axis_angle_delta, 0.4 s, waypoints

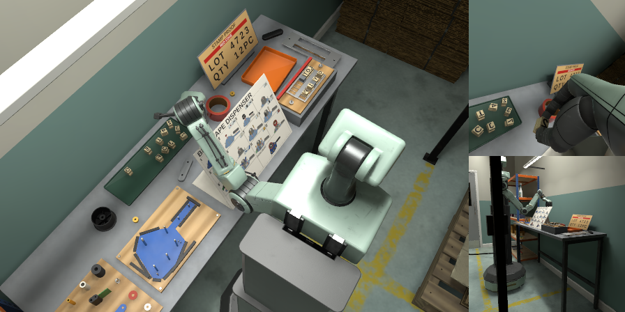R 240 586 1086, -2 8 -100, 86 50 2, 7, tips 19 37 148, 22 73 150, 8 54 76, -13 52 67. Base. Camera -364 -37 2296, 40 29 -87, 55 -83 -2

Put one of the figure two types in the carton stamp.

position: 13.3 -4.6 4.1; rotation: -0.08 -0.10 0.99 14.1; gripper: 0.0; thumb: 0.1 1.1 -0.3; index: 0.2 -1.1 -0.3; middle: 0.0 0.0 0.0; ring: 0.0 0.0 0.0
base: 0.0 0.0 0.0
